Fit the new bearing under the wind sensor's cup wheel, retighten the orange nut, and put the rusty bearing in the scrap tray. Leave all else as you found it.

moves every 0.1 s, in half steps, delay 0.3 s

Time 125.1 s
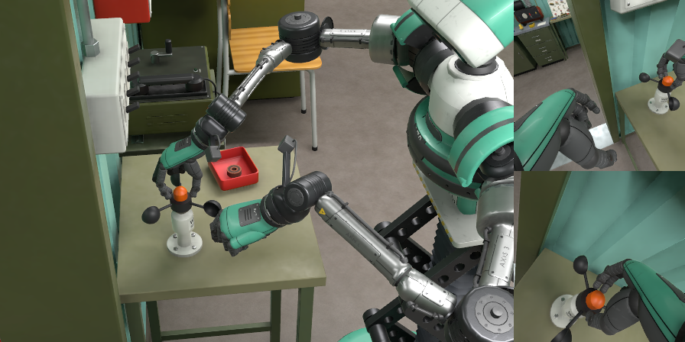C538 R457754558500600501400500494037t515521625i524572625m506573626r490541562l479539556e523702632 L489730499495591542599500511045t515494624i515413626m506456574r490460566l479460559e580711429

R497496500496404499500l500500502
R497498500497404497500t500503500i500497500m500497500r500499502
R498500499498400499500t500506500i500495500m500495500l500501501
R500500500497398500500m500495500
R501498498497418500500t500502500i500499500m500498500
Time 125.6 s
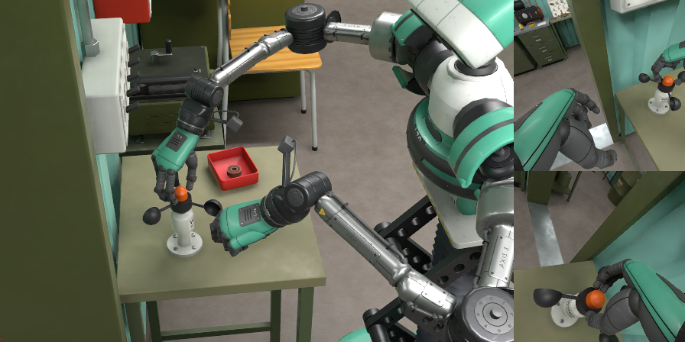C538 R456753558501600501448501415036t515521625i524572625m506572626r490541565l479538559e526702639 L489730499495591542599500511045t515494624i515413626m506456574r490460566l479460559e580711429

R501498498497448500500t501512497i499494499m500494498r500500498l500500499
R500498500500498500500t500501500i500499500m500499500r499500500l500499500e498494496
R500500500502546501500t500510497i500496499m500496498r500500499l500500499e514488539
R500498500502578501500t501516496i499495499m500493498r500500497l501500497
R502500501502588501500t501514496m500494498
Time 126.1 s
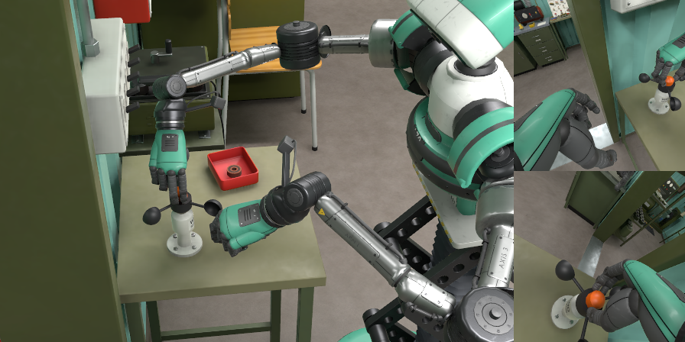C538 R456754558501600500499500400025t516527624i523566625m506567625r490540565l479539559e522705629 L489730499495591542599500511045t515494624i515413626m506456574r490460566l479460559e580711429

R501500498500592500500r500500497
R501500498500592500500t501510498r500500497l501501498
R501500498499594502500t501508498i500496499m500496499l501501498
R500500500502598501500t501506499i500498500m500497500r500500497l500500498
R500500500502606501500t501504499i500499500m500498500r500501497l500500498
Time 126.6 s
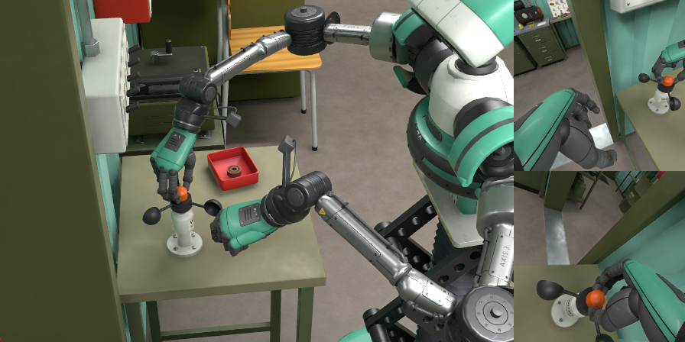C538 R456754558500600501439501421023t515528624i523566625m507566625r490540562l479539556e526701639 L489730499495591542599500511045t515494624i515413626m506456574r490460566l479460559e580711429

R500500500502614501500t501502500m500499500r500501499l500501499
R500500500502620501500t501502500i500500499r499502500l500501500
R500498500503622500500t501501500r499501502l500500502e466504406
R500498500503622500500r500500503l500499503
R500498500503616500500t501501500m500500499r500500501l500500501
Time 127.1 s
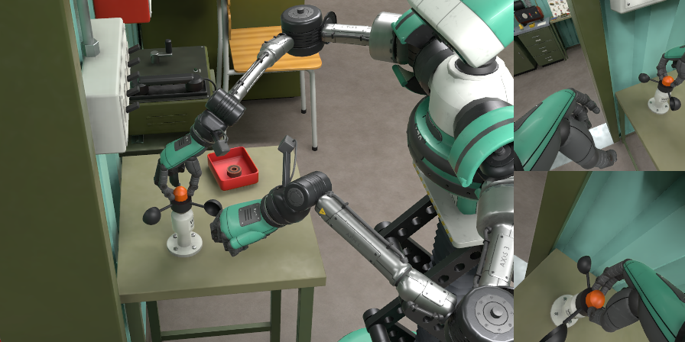C538 R457754558500600500400500498025t515527624i524567625m507566625r490541559l479540553e524700636 L489730499495591542599500511045t515494624i515413626m506456574r490460566l479460559e580711429

R501498498503602500500t500501500i500500501m500501500r500500498l500501498e486508397
R503500500501576498500t500500499i500501501r500500498l500501498
R503500500501542498500t500499499i500502500m500502500
R503502503t500498500i500503500m500502500
Rt500497500i500503500m500503500
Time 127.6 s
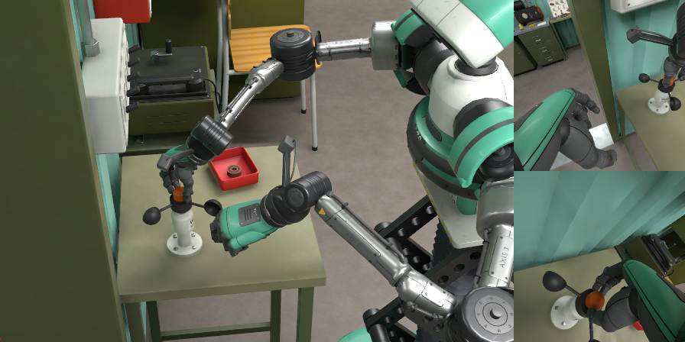C538 R456753558499600500444500583027t515525625i524567625m507567625r490541559l478541554e518702609 L489730498495591542599500511045t515494624i515413626m506456574r490460566l479460559e580711429

Rt500496500i500504500m500505500r500500502l501499502
Rl501499504
hold
R500500500500492500500r500500502l500499504
R500500500500480500500r500500502l500500502
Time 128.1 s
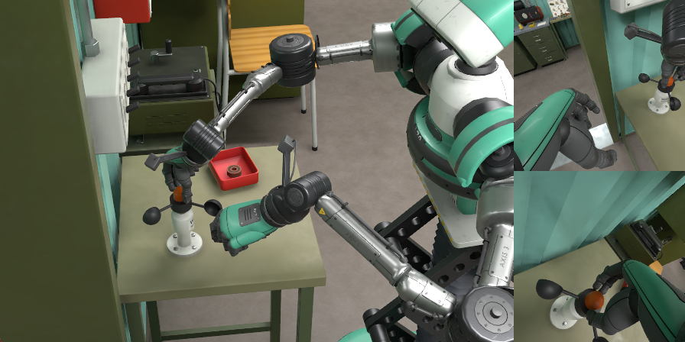C538 R457754558500600500450500587035t515522624i524572625m507572625r490541560l479540555e517702607 L489730499495591542599500511045t515494624i515413626m506456574r490460566l479460559e580711429

R500500500500450500500r500500502
R500498500500420500500r500500502l500500501e506488578
R500500503498402499500r500500502
R502500501498398499500
R502500501498398499500r500499501e526492589
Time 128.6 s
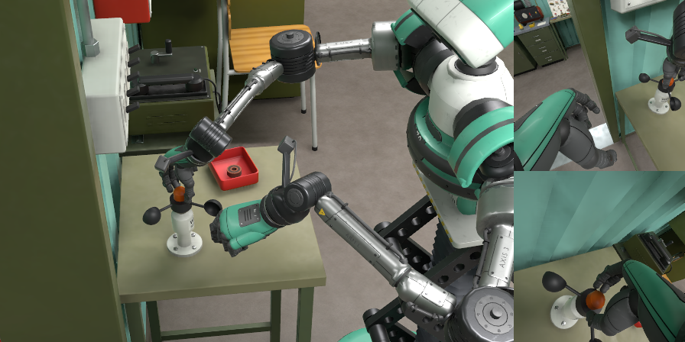C538 R456754558500600500431500573037t515521624i524573625m507573625r490541563l478540559e518702611 L489730498495591542599500511045t515494624i515413626m506456574r490460566l479460559e580711429

R502500501498398499500r500499501
R500500500498398499500
R500500500498398499500
R500498500497400500500e519496538
R499498502497404500500m500499500
